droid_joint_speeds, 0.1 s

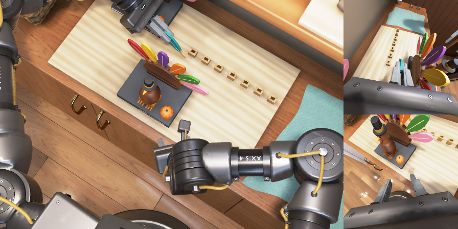R joints 89 -10 -104 119 -72 -42 -10, 380 116 125, 39 42 -82, 73 -69 0, 50. L joints 90 48 -116 75 -30 49 -132, 600 282 144, 2 -78 -62, -100 -3 0, 5. Torso joints 753. Camera 145 -20 1278, 24 15 -96, 56 -83 1

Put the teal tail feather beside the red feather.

[0.00, 0.00, 0.00, 0.00, 0.00, 0.00, 0.00, 0.55, -0.44, 0.35, 0.18, -0.40, 0.39, 0.93, -0.20, 1.00, -0.001]
